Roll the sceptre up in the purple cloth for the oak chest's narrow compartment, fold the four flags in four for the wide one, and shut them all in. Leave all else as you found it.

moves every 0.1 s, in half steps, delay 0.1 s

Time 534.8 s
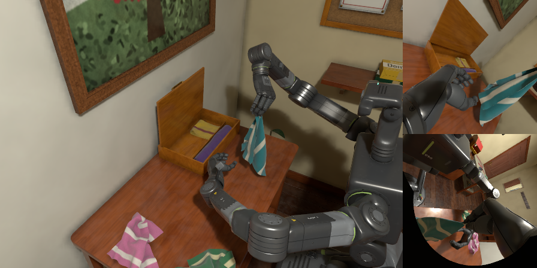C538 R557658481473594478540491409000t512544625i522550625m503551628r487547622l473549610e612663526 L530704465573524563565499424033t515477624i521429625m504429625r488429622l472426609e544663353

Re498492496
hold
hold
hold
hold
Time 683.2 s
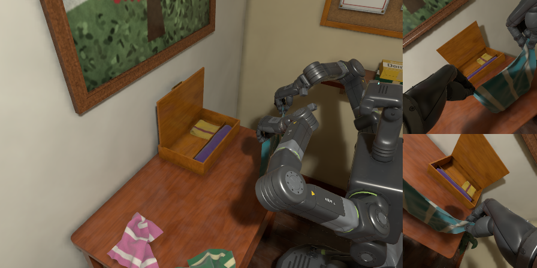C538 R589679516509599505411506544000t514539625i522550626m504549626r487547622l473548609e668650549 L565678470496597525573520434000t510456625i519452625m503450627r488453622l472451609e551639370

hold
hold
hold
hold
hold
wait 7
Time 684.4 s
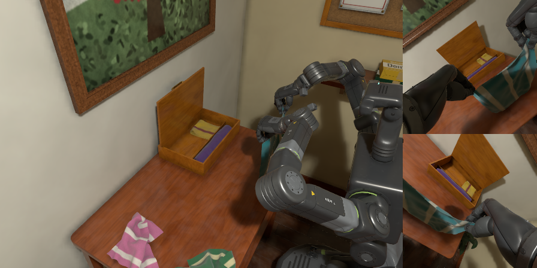C538 R589679516509599505411506544000t514539625i522550626m504549626r487547622l473548609e668650549 L565678470496597525573520434000t510456625i519452625m503450627r488453622l472451609e551639370

hold
hold
hold
hold
hold
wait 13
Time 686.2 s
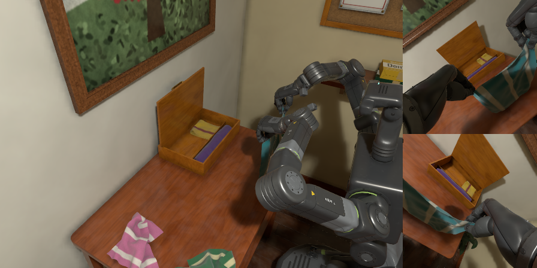C538 R589679516509599505411506544000t514539625i522550626m504549626r487547622l473548609e668650549 L565678470496597525573520434000t510456625i519452625m503450627r488453622l472451609e551639370

hold
hold
hold
hold
hold
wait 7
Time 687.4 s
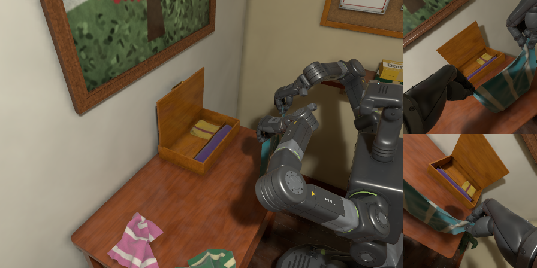C538 R589679516509599505411506544000t514539625i522550626m504549626r487547622l473548609e668650549 L565678470496597525573520434000t510456625i519452625m503450627r488453622l472451609e551639370

R500502498 L500496498
R500506498498500502500 L500494500
R498508498 L500492500
R498508500498500502500 L502492500
R500504498
L500496498
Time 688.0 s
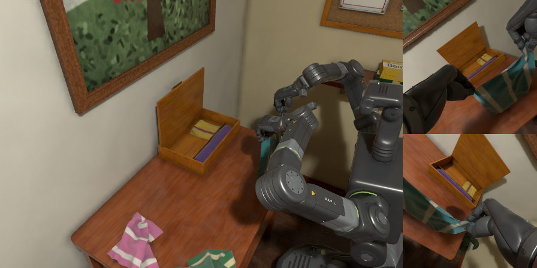C538 R589681516508600504410505544000t514539625i522550626m504549626r487547622l473548609e668651550 L564677471496597525573520434000t510456625i519452625m503450627r488453622l472451609e551639370

hold
hold
hold
hold
hold
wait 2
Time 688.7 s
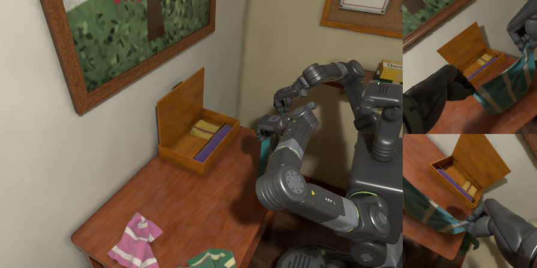C538 R589681516508600504410505544000t514539625i522550626m504549626r487547622l473548609e668651550 L564677471496597525573520434000t510456625i519452625m503450627r488453622l472451609e551639370

hold
hold
hold
hold
hold
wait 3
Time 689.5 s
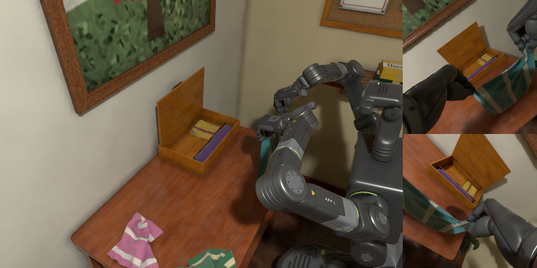C538 R589681516508600504410505544000t514539625i522550626m504549626r487547622l473548609e668651550 L564677471496597525573520434000t510456625i519452625m503450627r488453622l472451609e551639370

hold
hold
hold
R498506498 L500506498e500498496
R494516500 L496516500
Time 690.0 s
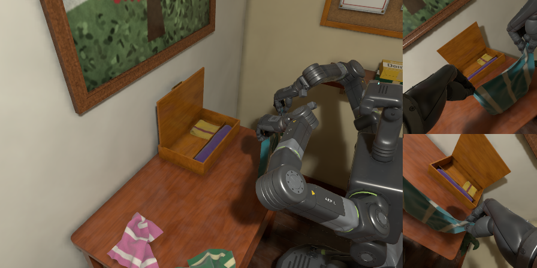C538 R589681516508600504410505544000t514539625i522550626m504549626r487547622l473548609e668651550 L564677471496597525573520434000t510456625i519452625m503450627r488453622l472451609e551639370

R484522503e492502500 L484522501
R474522504 L474524504
R468522506 L465522508
R467522510 L465522510
R469524512 L469522510
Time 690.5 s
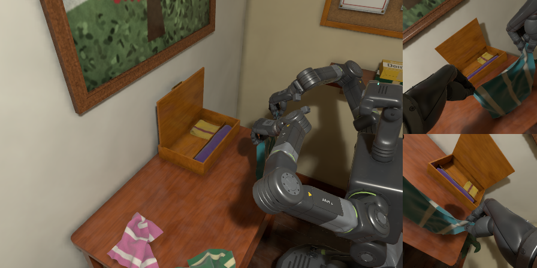C538 R584687517508600504410506544000t514539625i522550626m504549626r487547622l473548609e665652550 L559683472496597525573520434000t510456625i519452625m503450627r488453622l472451609e549642370

R471526510 L471526510
R471526510 L471526510
R471526512 L471526512e492516507
R473526512 L473528512502500502500e492514504
R473526512 L473528512
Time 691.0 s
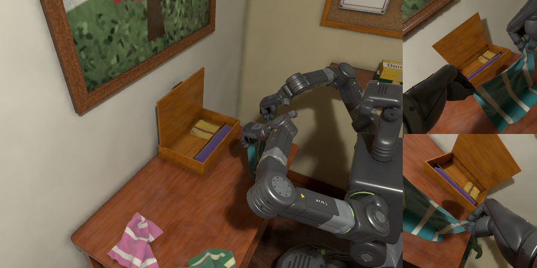C538 R575694521508600504410506544000t514539625i522550626m504549626r487547622l473548609e660655550 L551690476496597525573520434000t510456625i519452625m503450627r488453622l472451609e546647372

R473528512502500502500 L473528510
R475528513 L473528510502500502500
R475530513 L475528513
R475528513500500502500 L475528513
R475528511502500504500e486508499 L475530513502500502500
